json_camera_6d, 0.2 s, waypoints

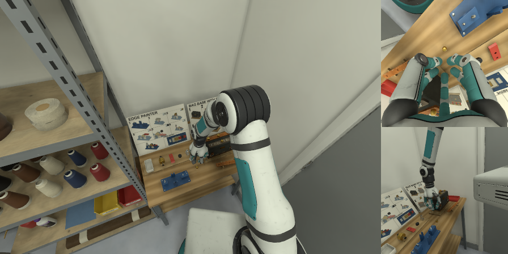R 45 190 934, 0 66 75, -34 -71 62, 27, tips 0 -21 146, 21 -7 147, 13 18 147, -12 18 146, -21 -6 147. Base. Camera 953, 0 -67 -75
{"arm": {"position": [0.045, 0.190, 0.934], "rotation": [-0.942, 0.251, -0.224, -0.336, -0.706, 0.623], "gripper": 0.027, "thumb": [0.000, -0.021, 0.146], "index": [0.021, -0.007, 0.147], "middle": [0.013, 0.018, 0.147], "ring": [-0.012, 0.018, 0.146], "little": [-0.021, -0.006, 0.147]}, "base": [0.000, 0.000, 0.000]}

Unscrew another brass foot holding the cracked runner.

{"arm": {"position": [0.046, 0.169, 0.912], "rotation": [-0.997, 0.054, -0.049, -0.072, -0.741, 0.668], "gripper": 0.027, "thumb": [0.000, -0.022, 0.147], "index": [0.021, -0.006, 0.147], "middle": [0.013, 0.018, 0.147], "ring": [-0.012, 0.018, 0.146], "little": [-0.020, -0.006, 0.147]}, "base": [0.000, 0.000, 0.000]}
